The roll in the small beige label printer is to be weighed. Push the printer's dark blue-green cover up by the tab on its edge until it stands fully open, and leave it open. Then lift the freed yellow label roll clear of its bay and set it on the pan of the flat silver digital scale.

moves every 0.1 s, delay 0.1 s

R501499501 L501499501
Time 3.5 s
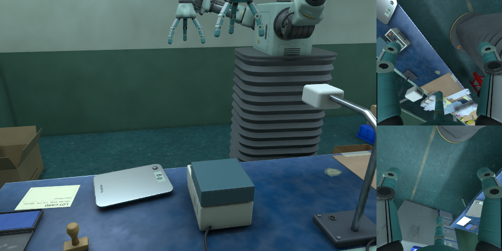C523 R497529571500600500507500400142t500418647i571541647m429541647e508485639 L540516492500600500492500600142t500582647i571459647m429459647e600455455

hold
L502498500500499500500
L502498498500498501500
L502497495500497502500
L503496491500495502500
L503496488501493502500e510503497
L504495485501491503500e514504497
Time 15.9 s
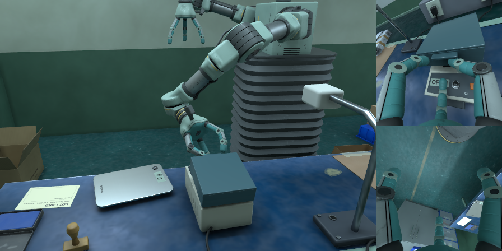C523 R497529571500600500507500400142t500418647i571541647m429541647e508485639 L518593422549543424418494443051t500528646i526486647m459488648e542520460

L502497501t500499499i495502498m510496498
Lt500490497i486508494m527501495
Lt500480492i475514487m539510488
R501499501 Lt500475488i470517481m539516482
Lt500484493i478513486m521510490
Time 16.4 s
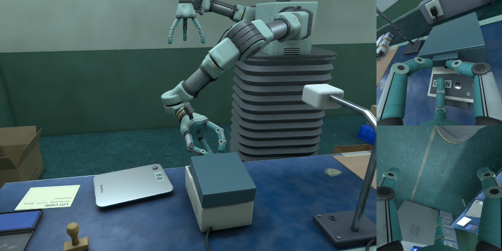C523 R497529571500600500507500400142t500418647i571541647m429541647e508485639 L519593421550543424417497444028t500519643i518489644m476489643e542520460

Lt500519508i517491508m486491509
L501498501t500522509i522488510m482488511
Li520489509
Lt500508501i510494503m492495503
hold
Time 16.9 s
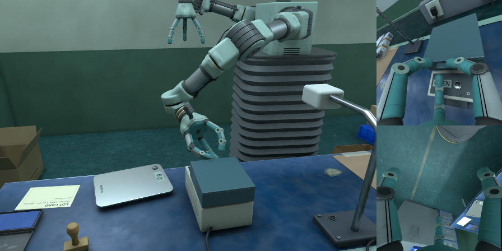C523 R497529571500600500507500400142t500418647i571541647m429541647e508485639 L519592422550543424417497444035t500524645i522487645m477487646e542519460

Lt500505500
Lt500508501
L501498500499499501500
L501499502498498502500t500508502
L499500504496495504500t500508503
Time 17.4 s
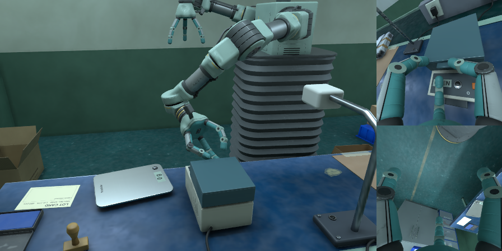C523 R497529571500600500507500400142t500418647i571541647m429541647e508485639 L519592422550542424417496444042t500527644i526485646m474485647e542519460

L498501507493492505500t500507503
L497502510492491506500
L496502514491491507500
L497503517493494505500t500501501
L497503519496498503500t500497500
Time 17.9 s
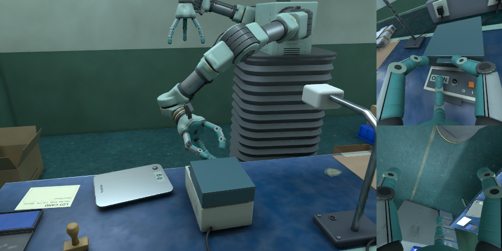C523 R497529571500600500507500400142t500418647i571541647m429541647e508485639 L517593425554539426424485437047t500534647i526485646m474485647e539522463

L499504517501503499500t500496500
L500505514506508496500
L501504509510511492500
L501503505513512489500
L502501501515511487500
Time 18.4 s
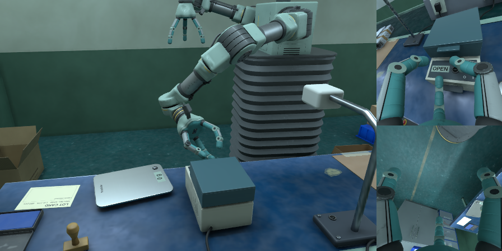C523 R497529571500600500507500400142t500418647i571541647m429541647e508485639 L516596430551541424420490441044t500531647i526485646m474485647e537523465

L502500498516510486500
L502499495516508485500
L502499492515507484500
L502498488513505486500
L503498485510504488500
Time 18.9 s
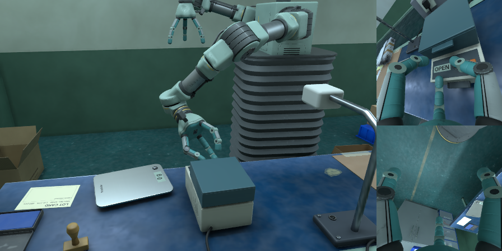C523 R497529571500600500507500400142t500418647i571541647m429541647e508485639 L517597429550547427414519453044t500531647i526485646m474485647e539521463

L503497483507503493500
L504497483503501496500
L504494487498498502500
L504491492494495506500
L503488497490493510500
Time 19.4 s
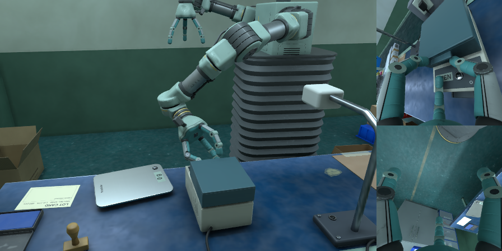C523 R497529571500600500507500400142t500418647i571541647m429541647e508485639 L517596422552548429415528456044t500530647i526485646m474485647e540521462

L504486499488492512500
L504487499489493511500
L503489500491494509500
L502492500
hold
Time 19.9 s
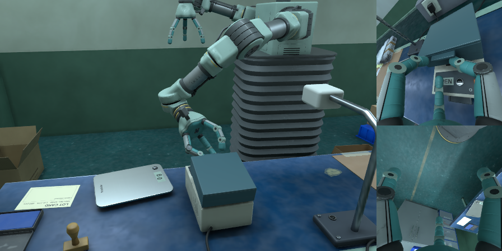C523 R497529571500600500507500400142t500418647i571541647m429541647e508485639 L518592422552545428417510446044t500530647i526485646m474485647e541519461

L501496501499499501500
Lt500501500
L501498501
hold
L502497500
L502493499501501499500
L503486496503502497500
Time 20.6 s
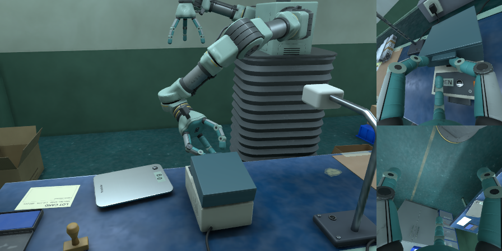C523 R497529571500600500507500400142t500418647i571541647m429541647e508485639 L518591421553545428417508445044t500530647i526485646m474485647e541518461

L504476491506505495500
L505467485509507493500
L506461479511509492500
L507459474512509491500
L508460470512510491500
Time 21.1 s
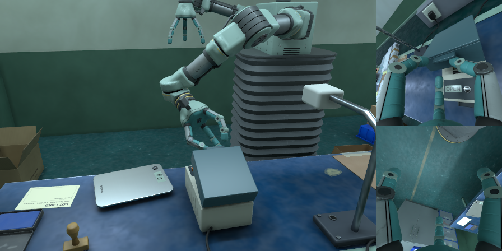C523 R497529571500600500507500400142t500418647i571541647m429541647e508485639 L519582416550549429414520453044t500530647i526485646m474485647e545510457

L509462466512510492500
L509466463512510493500
L510469460512510494500
L510474458511510494500
L510479458510510495500e522500487
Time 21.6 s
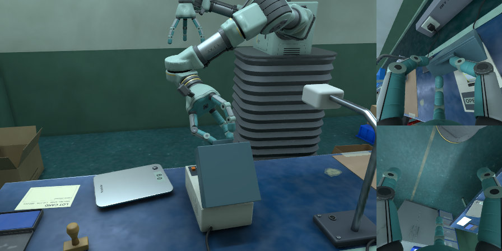C523 R497529571500600500507500400142t500418647i571541647m429541647e508485639 L522568402546556431412536470044t500531647i526485646m474485647e556500450

L510484459509509496500e520507488
L509487461508508497500
L510491462508507498500
L509494464507507499500t500499500
L509497465507507499500
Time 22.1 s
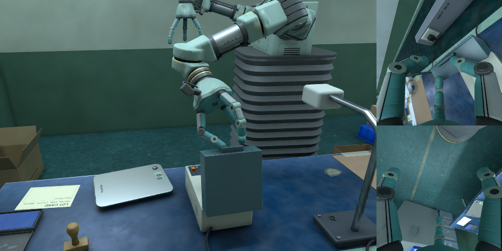C523 R497529571500600500507500400142t500418647i571541647m429541647e508485639 L526564385541562434411543485044t500531647i526485646m474485647e564501445

L509500467507507499500
L509503467506507500500
L508502470506506501500
L505494481506504503500
L502484496507500505500
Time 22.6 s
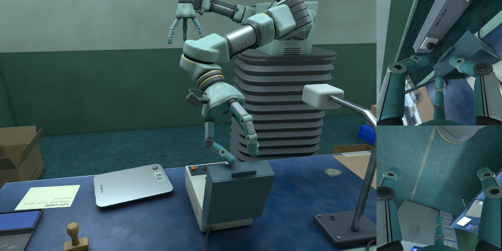C523 R497529571500600500507500400142t500418647i571541647m429541647e508485639 L529565372536569437411545497044t500530647i526485646m474485647e567504444

L499476516510496508500
L497475530513493510500
L495481539516492512500
L495489542517491514500
L495498541518490514500
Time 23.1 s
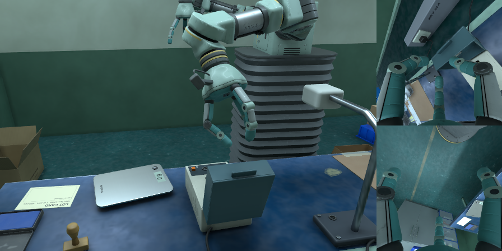C523 R497529571500600500507500400142t500418647i571541647m429541647e508485639 L527558379530582451406534498044t500530647i526485646m474485647e570500443

L495504538518490514500
L496510534518490514500
L497515531518490514500
L499521526518490515500
L499525521518490514500
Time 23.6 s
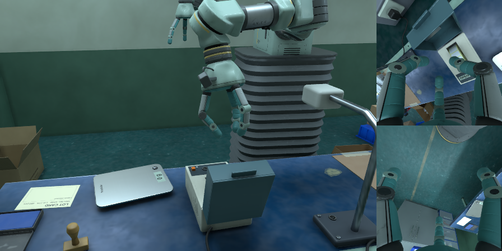C523 R497529571500600500507500400142t500418647i571541647m429541647e508485639 L524562393517595476402516491044t500530647i526485646m474485647e577500440

L501529514517491514500
L501530509515491512500
L502526505511493510500
L502520503508495507500
L502511502
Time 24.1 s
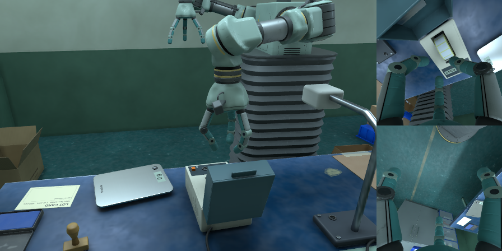C523 R497529571500600500507500400142t500418647i571541647m429541647e508485639 L523574398503600497402502481044t500530647i526485646m474485647e581506438

hold
hold
hold
L501499502t500501500
L501504503499500500500t500509500i508495500m492495500
L501512504498500500500t500517500i515491500m485491500
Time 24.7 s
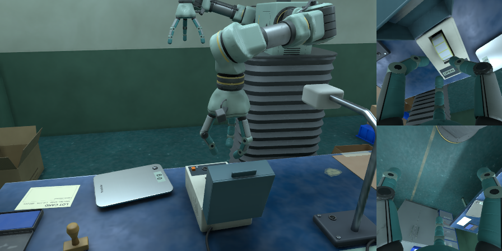C523 R497529571500600500507500400142t500418647i571541647m429541647e508485639 L523576399500600500402500480044t500530647i526485646m474485647e582508438

L501522505497500500500
L501531505497500500500i509495500
L501537504
L501540503
L501539502
